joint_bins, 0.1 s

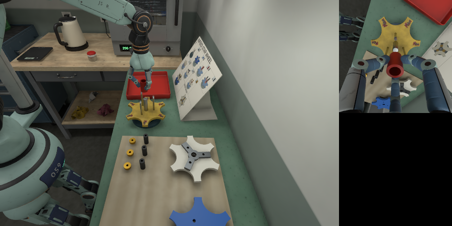R joints -32 23 92 -3 61 30, 439 267 203, -1 0 -100, 100 6 -1, 26, tips 0 -21 146, 18 10 146, -18 10 146. Torso joints 315. Base. Camera 539 -347 631, 2 72 -70, 100 0 3

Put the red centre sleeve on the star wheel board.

132 127 129 128 128 124 19 128 128 128 128 128 128 128 129 128 128 128 128 128
